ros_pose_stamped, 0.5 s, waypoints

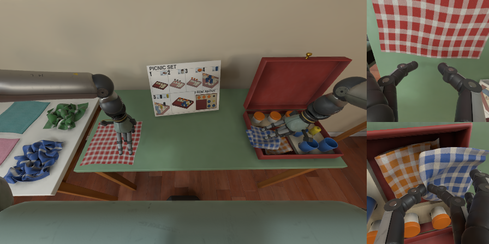R 460 -485 88, 1 20 -98, 0 98 20, 0, tips 0 -11 145, 23 78 145, 0 6 147, -23 77 145. L 464 265 83, -1 1 -100, 100 1 -1, 35, tips 0 27 145, 23 -102 129, 0 -25 147, -23 -102 129. Base. Head 0 54. Camera 128 -1 671, 58 0 -81, 0 -100 0
right_pose: {position: {x: 0.4598, y: -0.4850, z: 0.0877}, orientation: {x: 0.001, y: 0.995, z: 0.098, w: 0.005}}
right_gripper: {position: 0.0000}
right_thumb: {thumb_x: 0.0000, thumb_y: -0.0112, thumb_z: 0.1452}
right_index: {index_x: 0.0230, index_y: 0.0779, index_z: 0.1448}
right_middle: {middle_x: 0.0000, middle_y: 0.0061, middle_z: 0.1468}
right_ring: {ring_x: -0.0230, ring_y: 0.0773, ring_z: 0.1450}
left_pose: {position: {x: 0.4644, y: 0.2654, z: 0.0825}, orientation: {x: -0.705, y: -0.709, z: -0.001, w: 0.005}}
left_gripper: {position: 0.0351}
left_thumb: {thumb_x: 0.0000, thumb_y: 0.0273, thumb_z: 0.1452}
left_index: {index_x: 0.0230, index_y: -0.1023, index_z: 0.1294}
left_middle: {middle_x: 0.0000, middle_y: -0.0255, middle_z: 0.1469}
left_ring: {ring_x: -0.0230, ring_y: -0.1024, ring_z: 0.1289}
base: {forward: 0.0000, left: 0.0000, turn_left: 0.000}
head: {pan: -0.001, tilt: 0.948}

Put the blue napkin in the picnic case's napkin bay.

right_pose: {position: {x: 0.4609, y: -0.5205, z: 0.0733}, orientation: {x: 0.005, y: 0.995, z: 0.100, w: 0.005}}
right_thumb: {thumb_x: 0.0000, thumb_y: -0.0027, thumb_z: 0.1422}
right_index: {index_x: 0.0230, index_y: 0.0780, index_z: 0.1447}
right_middle: {middle_x: 0.0000, middle_y: -0.0063, middle_z: 0.1413}
right_ring: {ring_x: -0.0230, ring_y: 0.0780, ring_z: 0.1450}
left_pose: {position: {x: 0.4643, y: 0.2655, z: 0.0825}, orientation: {x: -0.705, y: -0.709, z: 0.000, w: 0.005}}
left_gripper: {position: 0.0358}
left_thumb: {thumb_x: 0.0000, thumb_y: 0.0277, thumb_z: 0.1449}
left_index: {index_x: 0.0230, index_y: -0.1026, index_z: 0.1291}
left_middle: {middle_x: 0.0000, middle_y: -0.0256, middle_z: 0.1469}
left_ring: {ring_x: -0.0230, ring_y: -0.1027, ring_z: 0.1286}
base: {forward: 0.0000, left: -0.0002, turn_left: 0.000}
